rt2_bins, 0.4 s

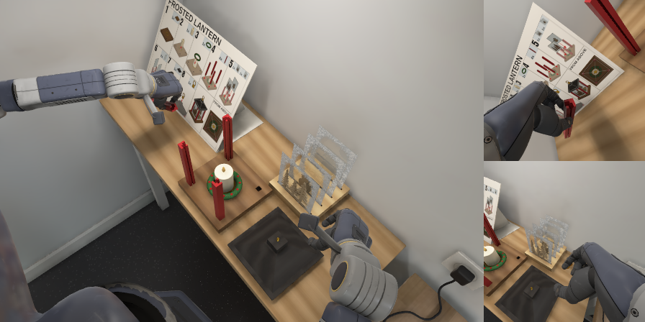R 449 -242 232, -1 42 -91, 100 2 0, 19, tips 15 23 124, 15 71 126, 6 43 74, -10 40 66, -21 39 59. L 512 303 155, 6 34 -94, -99 15 -1, 3, tips 15 -35 124, 15 -61 125, 7 -45 63, -10 -42 56, -22 -42 51. Base. Camera 138 -306 900, 42 36 -83, 67 -74 1

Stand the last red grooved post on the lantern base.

0 128 128 128 128 128 128 203 128 128 128 128 128 128 128 128 128 128 128 128 128 128 128 120 65 183 54 139 126 255 128 128 128 128 128 128 128 128 128 127 127 127 128 128 128 128 128 128
